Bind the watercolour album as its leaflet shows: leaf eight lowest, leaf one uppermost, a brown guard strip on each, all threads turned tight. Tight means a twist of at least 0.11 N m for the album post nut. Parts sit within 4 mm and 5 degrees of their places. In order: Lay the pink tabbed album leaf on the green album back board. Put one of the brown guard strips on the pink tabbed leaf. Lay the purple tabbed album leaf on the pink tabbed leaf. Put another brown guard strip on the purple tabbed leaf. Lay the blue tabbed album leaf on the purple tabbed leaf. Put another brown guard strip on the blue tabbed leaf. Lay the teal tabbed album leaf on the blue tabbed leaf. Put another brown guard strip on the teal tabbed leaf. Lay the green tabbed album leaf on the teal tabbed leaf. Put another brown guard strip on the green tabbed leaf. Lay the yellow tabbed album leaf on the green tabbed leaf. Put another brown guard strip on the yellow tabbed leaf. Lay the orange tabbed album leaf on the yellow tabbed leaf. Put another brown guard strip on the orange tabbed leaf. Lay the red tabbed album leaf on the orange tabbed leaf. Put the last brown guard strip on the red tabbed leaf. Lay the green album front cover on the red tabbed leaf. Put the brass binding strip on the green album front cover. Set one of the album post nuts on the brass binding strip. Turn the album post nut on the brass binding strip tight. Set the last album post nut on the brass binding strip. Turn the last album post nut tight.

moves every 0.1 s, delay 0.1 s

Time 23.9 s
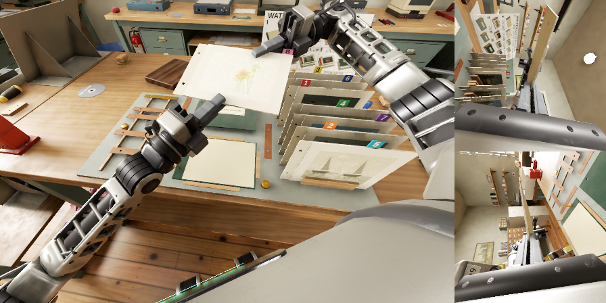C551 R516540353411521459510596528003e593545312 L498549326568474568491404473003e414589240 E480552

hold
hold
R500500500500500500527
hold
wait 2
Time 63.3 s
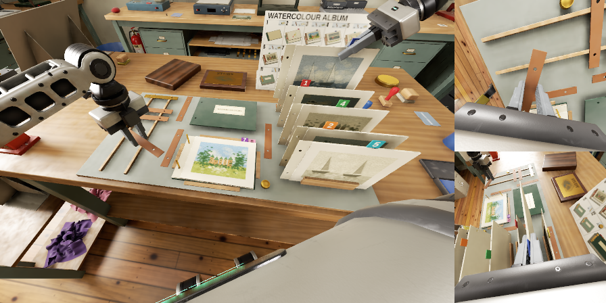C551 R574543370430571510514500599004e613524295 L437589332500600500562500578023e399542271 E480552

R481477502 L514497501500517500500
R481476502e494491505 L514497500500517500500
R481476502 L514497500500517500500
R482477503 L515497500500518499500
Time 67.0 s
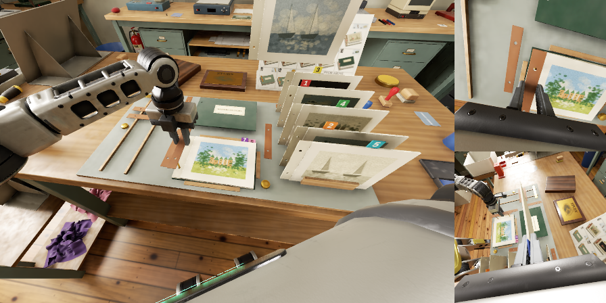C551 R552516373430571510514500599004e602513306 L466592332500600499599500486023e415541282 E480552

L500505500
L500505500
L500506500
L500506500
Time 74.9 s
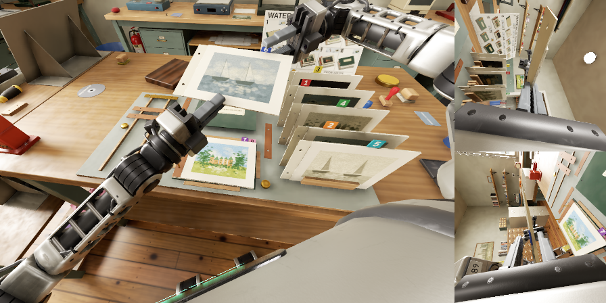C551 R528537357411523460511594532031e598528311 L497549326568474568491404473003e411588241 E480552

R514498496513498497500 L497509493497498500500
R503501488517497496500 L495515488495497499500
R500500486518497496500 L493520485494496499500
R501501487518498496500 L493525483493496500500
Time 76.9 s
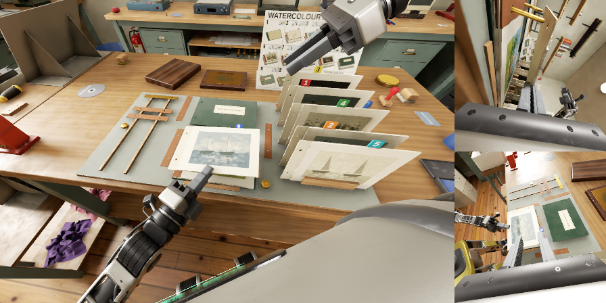C551 R530537334430571509514501599031e619525284 L489587307555496583493400500003e419595201 E480552

hold
hold
hold
L499501501
L499502502
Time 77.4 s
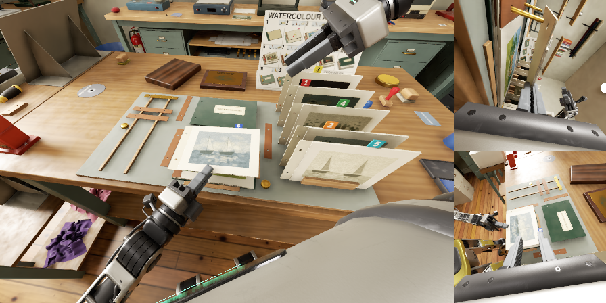C551 R530537333430570510514500599031e619525284 L489587307555496583493400500003e419595201 E480552

L499502502
L499502502
L499503502
L499503501
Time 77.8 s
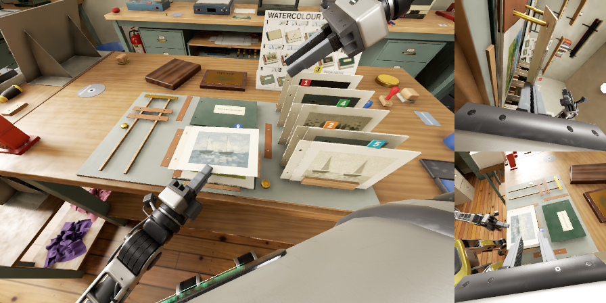C551 R530537333430570510514500599031e619525284 L489589308555496583493400500003e419595202 E480552

L500503501
L500503500
L500502500
hold
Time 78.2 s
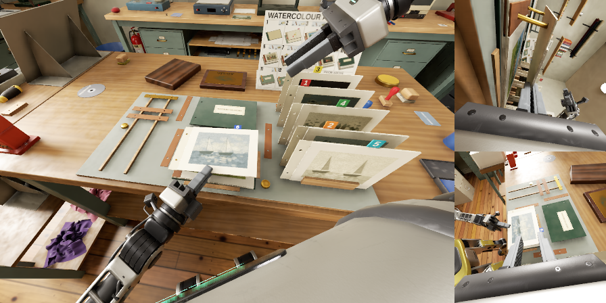C551 R530537333430570510514500599031e619525284 L489590308555496583493400500003e419595202 E480552

hold
hold
L500506500
L500513500
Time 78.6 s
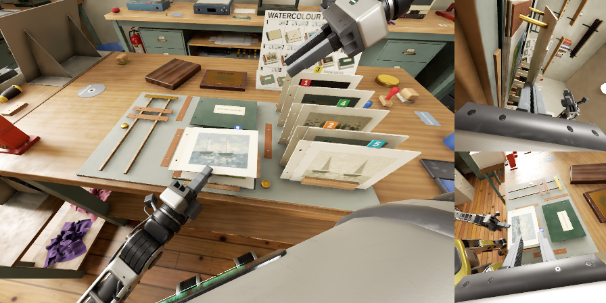C551 R530537333430570510514500599031e619525284 L489592308555496583493400500003e419595202 E480552

L500515500
L500512500
L500507500
hold
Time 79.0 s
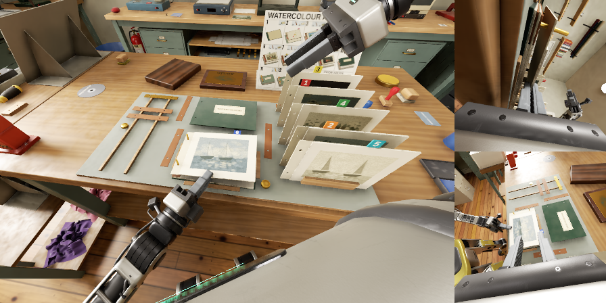C551 R530537333430570510514500599031e619525284 L489596308555496583493400500003e419595202 E480552

hold
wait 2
R500500500500500500504 L500499500500500500510
L500500500500500500507
R499501500500499499500 L499500499
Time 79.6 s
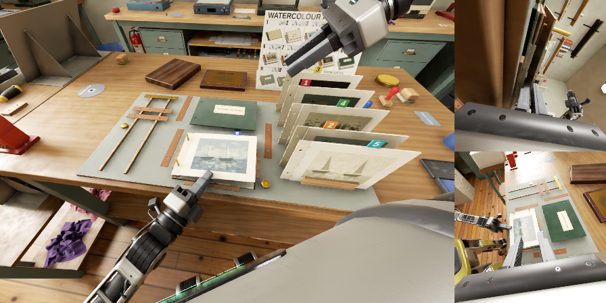C551 R530537333430570510514500599035e619525284 L489596308555496583493400500010e419595202 E480552

R493505501501496498500 L497500496
R486509502503492496500 L495500492
R479514503505489495500 L493501489
R474518503505486493500e483493527 L491501487
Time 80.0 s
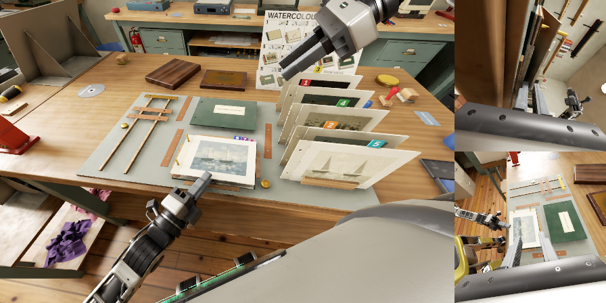C551 R526540334432573506505496600035e616524290 L487596306555496583493400500010e418593198 E480552

R472520504505484492500 L490498486
R471519505506484493500 L491495487
R471520504506484493500 L495489492
R472520504506484493500 L498485497
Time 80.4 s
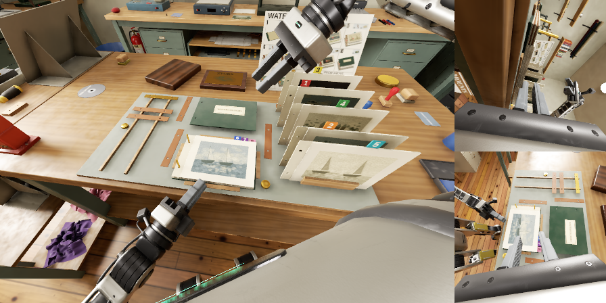C551 R513549336440580497481489597035e605522304 L483595300555496583493400500010e414590193 E480552

R472520505506484492500 L500485500
R472520505506484492500 L500486500
R471520505506485493500 L500488500
R472519505506485493500 L500490500
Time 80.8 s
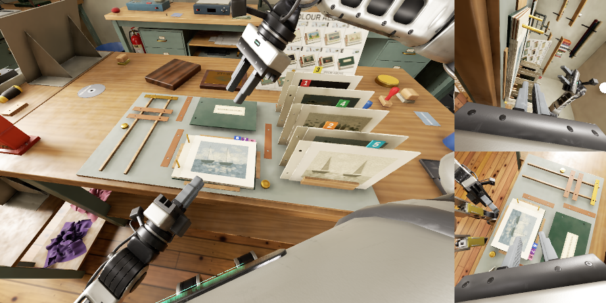C551 R499559338453588490453484587035e590522316 L483588300555496583493400500010e414590193 E480552

R472519505506484492500 L500491500
R472520505506484492500 L500493500
R472520505506484493500 L500496500
R472519506506484493500e458497512
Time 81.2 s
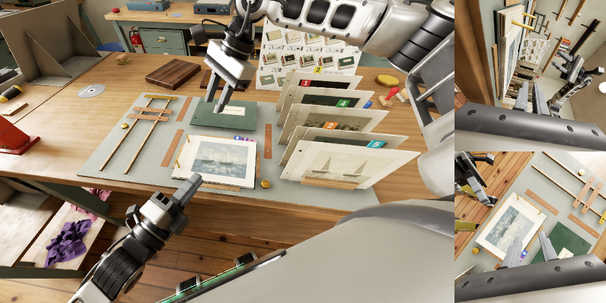C551 R487568341467594488431484571035e573522324 L483585300555496583493400500010e413590194 E480552

R472519506506484493500
R472519506506484493500
R472519506506484492500
R472519507506484492500
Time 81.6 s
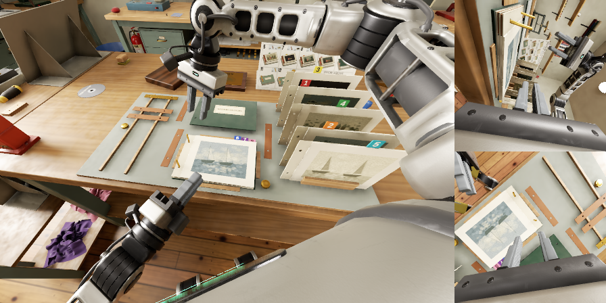C551 R474576343481598490414489550035e553522328 L483585300555496583493400500010e413590194 E480552

R472519507506484493500
R472519506506485493500
R473518506506485493500
R476518506506486494500
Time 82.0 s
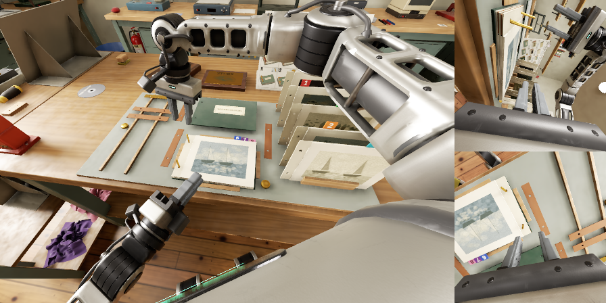C551 R462585346495600495404496526035e533525325 L483585300555496583493400500010e413590194 E480552

R482522505505490496500
R488526503503493497500
R494523502
R497518501
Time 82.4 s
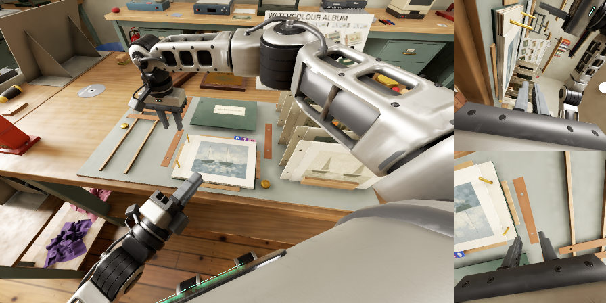C551 R456595348500600500401500515035e522530322 L483585300555496583493400500010e413590194 E480552

R499510501
R500503500
hold
hold
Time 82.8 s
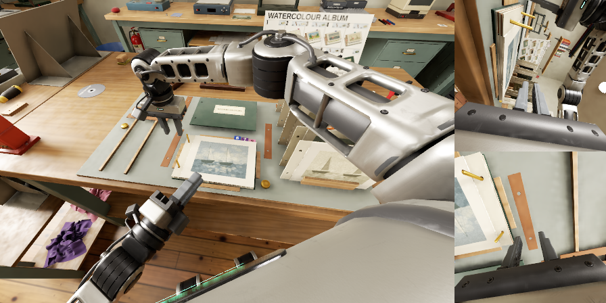C551 R456597348500600500401500515035e522531322 L483585300555496583493400500010e413590194 E480552

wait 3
R500501500
R501504500
R501506500
R501506500
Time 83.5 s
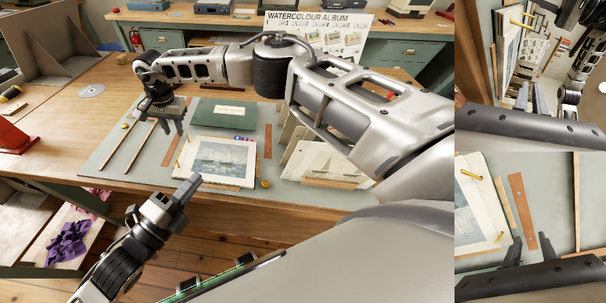C551 R456599348500600500401500515035e522532322 L483585300555496583493400500010e413590194 E480552

R501506500
R500506500
R500505500
R500505499
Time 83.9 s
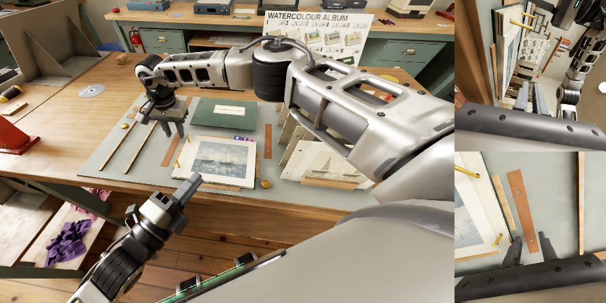C551 R456601348500600500401500515035e522533322 L483585300555496583493400500010e413590194 E480552

R500505500
R500506500
R500506500
R500506500
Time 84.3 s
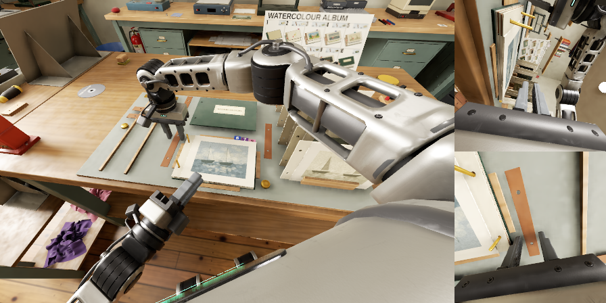C551 R456604348500600500401500515035e522534321 L483585300555496583493400500010e413590194 E480552

R500504500
hold
hold
R500503500500500500466
hold
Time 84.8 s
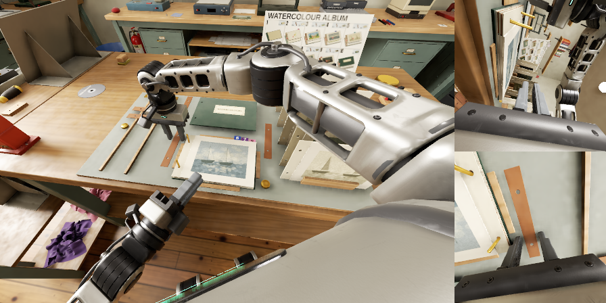C551 R456604348500600500401500515030e521535321 L483585300555496583493400500010e413590194 E480552

hold
hold
R500499500
R500491500
R500480497
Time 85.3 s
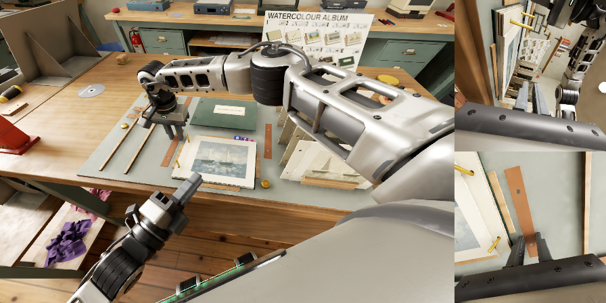C551 R456601348500600500401500515023e522534321 L483585300555496583493400500010e413590194 E480552

R501471493
R503470484
R506474472
R508480466
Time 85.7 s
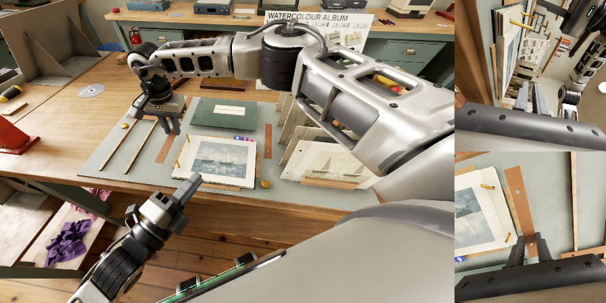C551 R458589339500600501401500515023e527526324 L483585300555496583493400500010e413590194 E480552

R507484467500499500500
R506491471
R505500477
R503507485
